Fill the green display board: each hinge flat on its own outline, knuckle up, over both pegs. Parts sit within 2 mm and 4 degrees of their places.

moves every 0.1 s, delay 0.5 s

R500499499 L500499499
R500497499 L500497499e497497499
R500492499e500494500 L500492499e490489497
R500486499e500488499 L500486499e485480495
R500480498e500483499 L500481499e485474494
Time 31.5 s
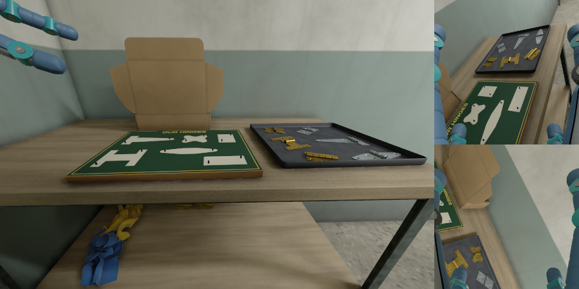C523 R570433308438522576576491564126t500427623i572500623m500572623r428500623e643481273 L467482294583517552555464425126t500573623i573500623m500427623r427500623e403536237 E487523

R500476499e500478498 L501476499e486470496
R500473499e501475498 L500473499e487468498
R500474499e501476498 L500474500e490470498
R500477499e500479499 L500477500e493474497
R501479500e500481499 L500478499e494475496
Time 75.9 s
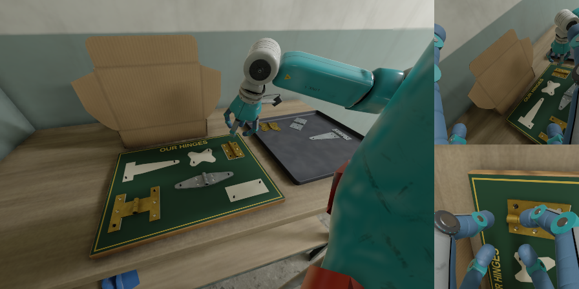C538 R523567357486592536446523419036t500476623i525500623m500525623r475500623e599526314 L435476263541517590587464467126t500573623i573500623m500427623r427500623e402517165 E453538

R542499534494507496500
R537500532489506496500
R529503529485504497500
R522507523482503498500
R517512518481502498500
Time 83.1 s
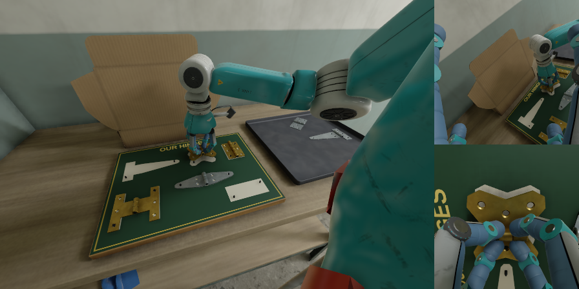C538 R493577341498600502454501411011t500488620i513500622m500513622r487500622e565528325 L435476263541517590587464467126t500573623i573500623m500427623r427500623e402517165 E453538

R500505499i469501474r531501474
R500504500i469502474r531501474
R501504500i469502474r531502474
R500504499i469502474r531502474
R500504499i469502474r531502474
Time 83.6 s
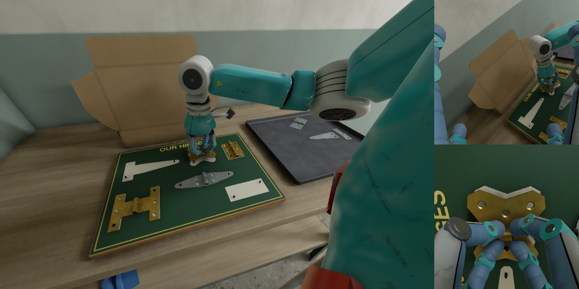C538 R493579341500600502454501411011t500488621i513500622m500513622r487500622e564528325 L435476263541517590587464467126t500573623i573500623m500427623r427500623e402517165 E453538

R501503500i469502474r531502473
R501501500i469502474r531502473
R501500499i469502474r531502473
Ri469502474r531502474
R501500499500501500500t500516490i469502474r531502474
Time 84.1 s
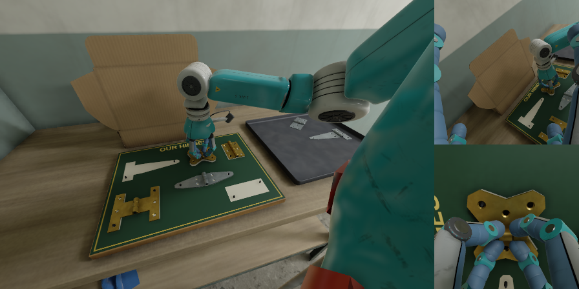C538 R493581341500600502454501411011t500488621i513500622m500513622r487500622e563529324 L435476263541517590587464467126t500573623i573500623m500427623r427500623e402517165 E453538

Ri469502474r532502474
R501499499500500500500i469502474r532502474
Ri469502474r532502474
R500500500t500512493i475502482m500475483r525502482
Rt500504498i490501495m500491495r510501495
Rt500499500i501500500m500501500r499500500
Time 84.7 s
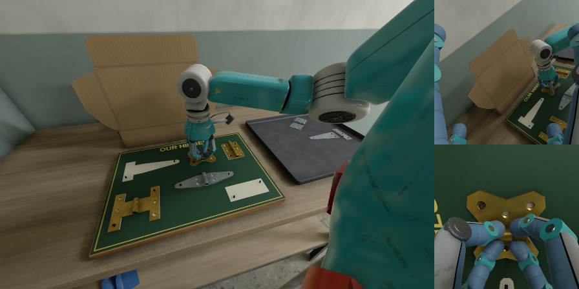C538 R493582341500600502453502412011t500488621i513500622m500513622r487500622e563529324 L435476263541517590587464467126t500573623i573500623m500427623r427500623e402517165 E453538

Rt500498500i502500500m500502500r498500500
Rt500497500i503500500m500503500r497500500
hold
Rr498500500
hold
R501499500t500495500i505500500m500505500r494500500
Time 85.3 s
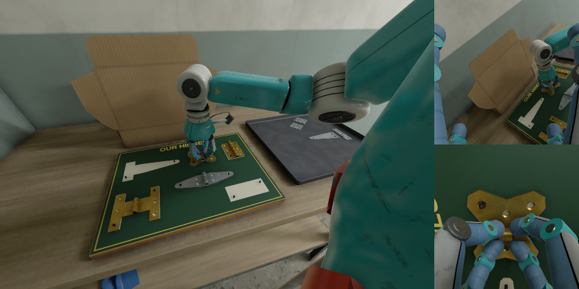C538 R493582341500600502453502412014t500487621i514500622m500514622r486500622e563529324 L435476263541517590587464467126t500573623i573500623m500427623r427500623e402517165 E453538

R501493500t500490502i509500501m500509501r491500501
R502485501501500501500i510500501m500510501
R508478505504499504500t500495502i505500501m500506501r496500501
R516476509508497507500m500502501
R525480515512496509500
R531487520514495509500
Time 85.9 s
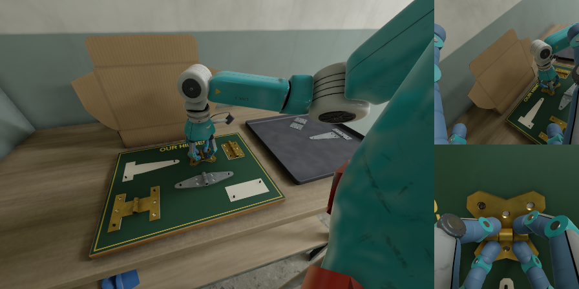C538 R493580341500600502453502412030t500478622i522500622m500522622r478500622e564529324 L435476263541517590587464467126t500573623i573500623m500427623r427500623e402517165 E453538

R537491524514494507500m500499500
R541493526513494504500
R543495528510493499500
R543496529507493496500
R543497528505493494500
